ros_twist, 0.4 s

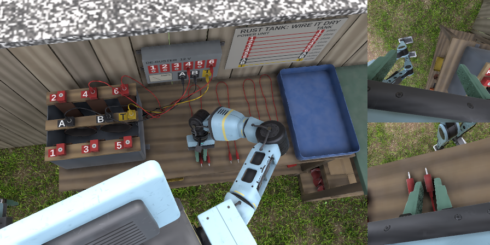R 329 -348 778, -52 19 -83, 34 94 0, 22. L 356 317 1101, 0 -1 -100, 93 -36 0, 110. Base. Camera 123 -150 2075, 28 -15 -95, -45 -89 1

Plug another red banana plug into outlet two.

right_twist: {linear: {x: 0.000, y: 0.000, z: 0.000}, angular: {x: -0.01, y: -0.01, z: 0.00}}
right_gripper: {position: 0.000}
left_twist: {linear: {x: 0.000, y: 0.000, z: 0.000}, angular: {x: 0.00, y: 0.00, z: 0.00}}
left_gripper: {position: 0.110}
cmd_vel: {linear: {x: 0.000, y: 0.000}, angular: {z: 0.000}}
